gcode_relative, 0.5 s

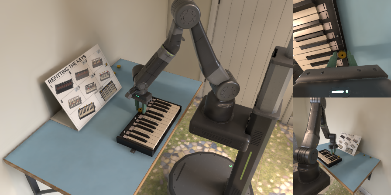R 427 168 59, 0 0 -100, 99 -16 0, 31. Base. Camera -75 1109 1004, 35 -70 -63, -89 -45 1

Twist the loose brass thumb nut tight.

G91 G1 X0.7 Y0.2 Z-0.3 A0.1 B0.2 C59.7 S31.4
